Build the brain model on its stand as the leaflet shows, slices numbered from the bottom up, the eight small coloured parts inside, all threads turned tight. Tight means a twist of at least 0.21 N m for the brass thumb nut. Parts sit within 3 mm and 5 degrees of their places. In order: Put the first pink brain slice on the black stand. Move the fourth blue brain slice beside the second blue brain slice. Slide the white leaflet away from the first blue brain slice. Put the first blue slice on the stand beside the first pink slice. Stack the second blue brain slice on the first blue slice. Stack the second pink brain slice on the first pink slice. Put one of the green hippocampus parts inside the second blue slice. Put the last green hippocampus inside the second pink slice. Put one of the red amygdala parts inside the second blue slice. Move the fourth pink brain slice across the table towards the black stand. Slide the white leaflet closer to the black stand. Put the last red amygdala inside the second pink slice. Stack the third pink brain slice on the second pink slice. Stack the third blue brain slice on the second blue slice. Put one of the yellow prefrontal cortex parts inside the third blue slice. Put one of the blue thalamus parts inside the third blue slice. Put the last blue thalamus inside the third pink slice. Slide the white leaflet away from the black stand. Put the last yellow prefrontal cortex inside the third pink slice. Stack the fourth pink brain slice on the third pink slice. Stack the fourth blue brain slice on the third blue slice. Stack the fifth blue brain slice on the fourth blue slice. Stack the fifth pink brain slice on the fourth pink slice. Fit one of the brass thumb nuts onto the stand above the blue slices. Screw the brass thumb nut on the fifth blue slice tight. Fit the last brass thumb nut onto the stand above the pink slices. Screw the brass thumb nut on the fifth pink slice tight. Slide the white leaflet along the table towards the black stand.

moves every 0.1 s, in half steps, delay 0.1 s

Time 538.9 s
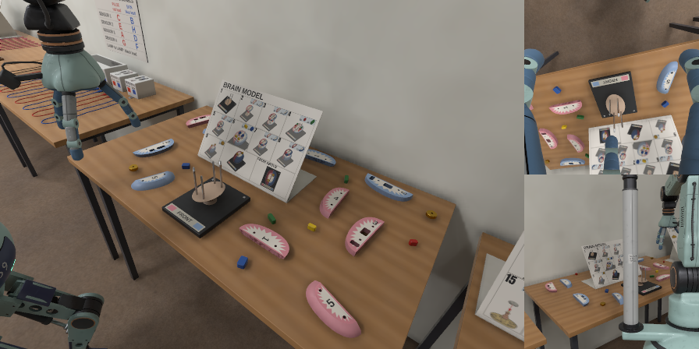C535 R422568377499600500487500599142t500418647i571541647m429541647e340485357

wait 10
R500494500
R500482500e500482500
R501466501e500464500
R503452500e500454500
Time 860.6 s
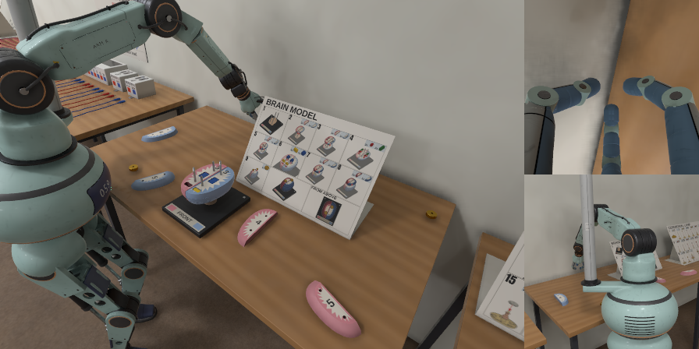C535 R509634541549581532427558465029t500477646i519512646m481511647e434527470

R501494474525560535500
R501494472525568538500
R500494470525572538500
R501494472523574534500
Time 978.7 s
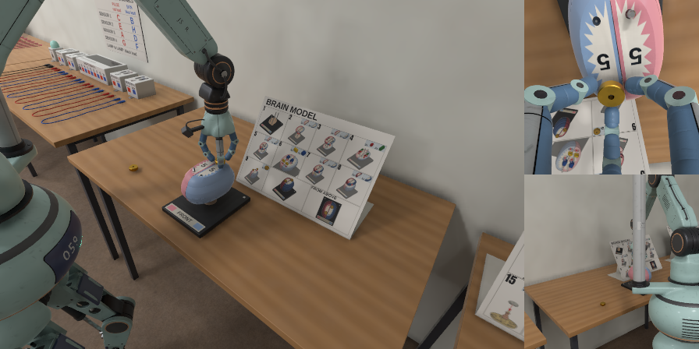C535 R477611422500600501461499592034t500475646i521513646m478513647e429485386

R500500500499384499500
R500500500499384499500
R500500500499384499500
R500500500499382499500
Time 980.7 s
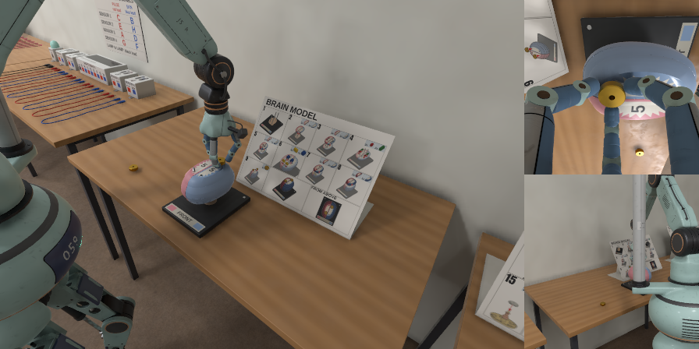C535 R477612422500600501406501466028t500478646i519511647m481511647e429485386

Rt500509496i489494494m512493494
R500500500500508500500t500518491i477487486m523487485
R500500500500546500500t500519490i475486485m524486484
R500500500501588501500t500516491i478488487m521487486
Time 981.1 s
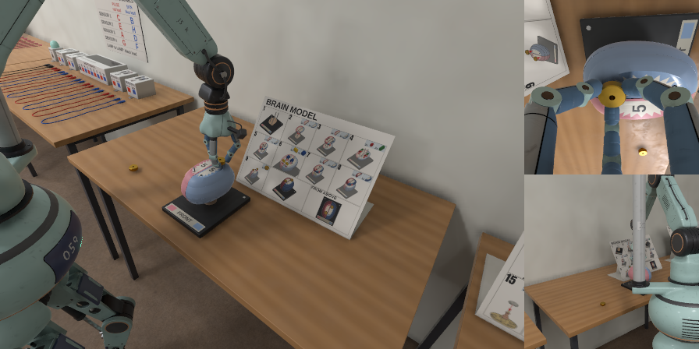C535 R477612422500600501404501473024t500481646i518510646m483510646e429485386

R500498500501606501500t500517491i476488486m522486485
R500498500500610503500t500520490i473487484m525485483
R500498500500610503500t500522488i471485481m527483480
R499498499501608501500t500523487i469485479m528483479
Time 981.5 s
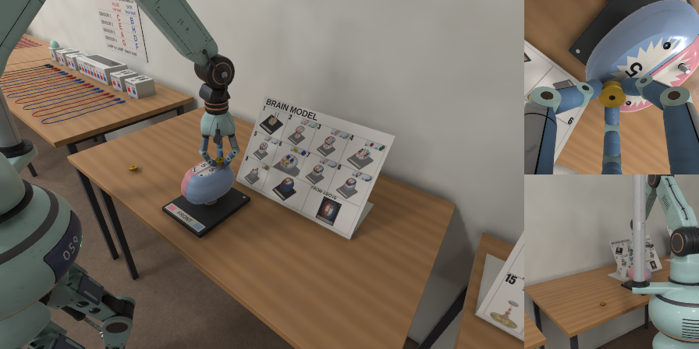C535 R477612422500600501413500549023t500481646i518509646m484510646e429485386

R499498499501608501500
R500498500501610501500i470485480
R500498500501610501500
R499498501501610501500
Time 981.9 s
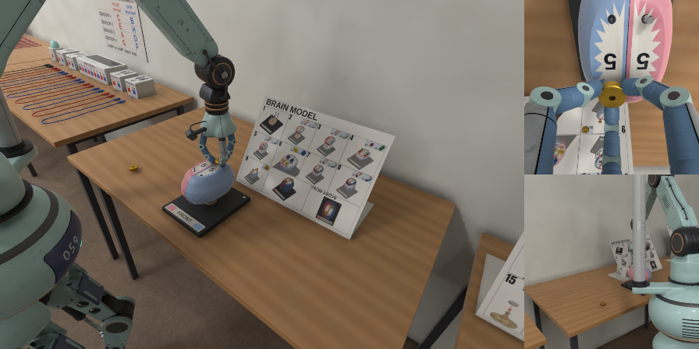C535 R477612422500600501476499597023t500481645i518509646m483510646e429485386

R499498501501608501500
R499498501501608501500
R499498501501610501500
R499498501501610501500
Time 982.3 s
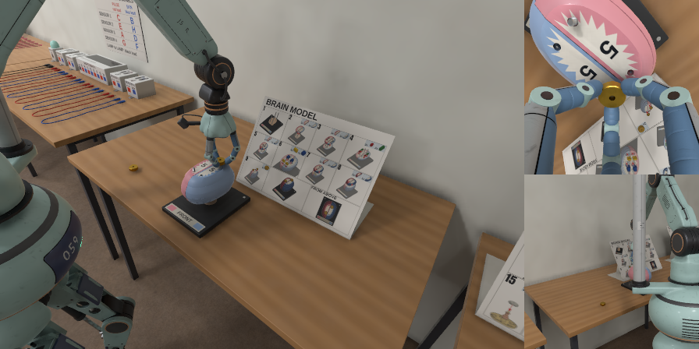C535 R477612422500600501562499579023t500481645i518509646m483510646e429485386

R500498503501610501500
R500498503501610501500
R501498501501610501500
R501498501501610501500i469486480m529483479
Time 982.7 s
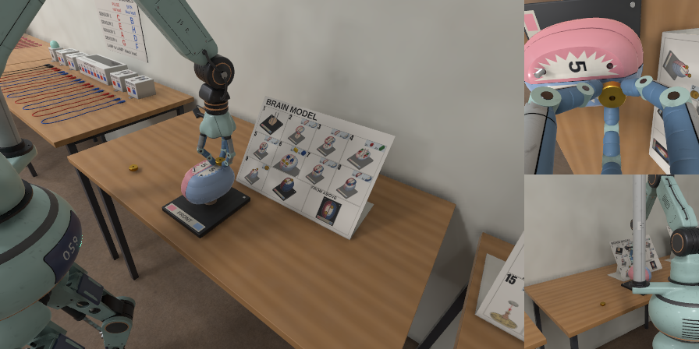C535 R477612422500600501598500518023t500481645i518509646m483510646e429485386

R501498501501610501500
R501498501501610499500
R501498501501608499500
R501498501501610501500
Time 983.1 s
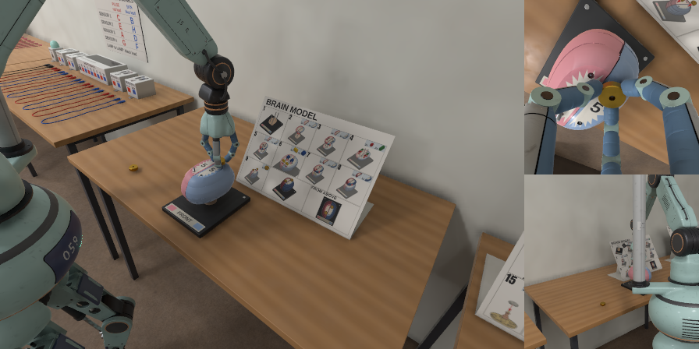C535 R477612422500600500580500440023t500481645i517510646m483509646e429485387

R501498501501608501500
R501498501501608501500
R500498500501610501500
R501498499500608500500
